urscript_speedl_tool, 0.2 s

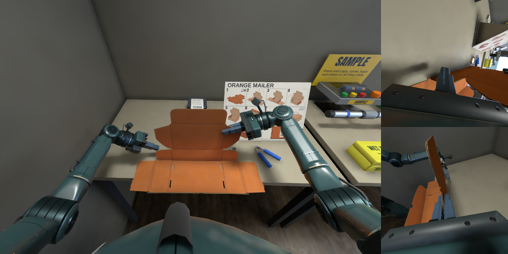R 136 419 428, -93 36 1, 2 3 100, 3. L -161 553 452, 74 64 21, 67 -73 -12, 0. Base. Head -4 43. Camera 610, 0 68 73, 100 0 0

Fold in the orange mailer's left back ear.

speedl(in_tool([0.000, 0.000, 0.000, 0.00, 0.00, 0.00]), a=5) # right
rq_move(247) # right
speedl(in_tool([-0.117, -0.005, 0.040, 0.10, 0.13, 0.07]), a=5) # left
rq_move(255) # left
set_base([0.000, 0.000, 0.00])
set_head([0.00, 0.00])
